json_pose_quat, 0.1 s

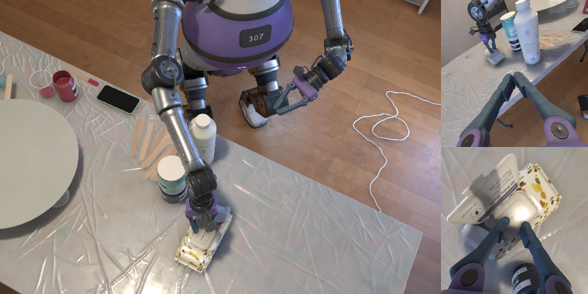R 730 -365 60, 29 -6 -95, -20 -98 0, 20. L 477 -38 193, 28 -87 -41, -96 -27 -8, 0. Camera 1147 -517 1487, -41 18 -89, 31 95 5
{"right": {"position": [0.730, -0.365, 0.060], "rotation": [0.015, 0.983, -0.101, 0.149], "gripper": 0.020}, "left": {"position": [0.477, -0.038, 0.193], "rotation": [0.302, 0.655, -0.525, 0.453], "gripper": 0.000}}

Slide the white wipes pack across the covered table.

{"right": {"position": [0.709, -0.315, 0.052], "rotation": [0.010, 0.989, -0.093, 0.113], "gripper": 0.021}, "left": {"position": [0.484, -0.065, 0.175], "rotation": [0.268, 0.669, -0.526, 0.452]}}
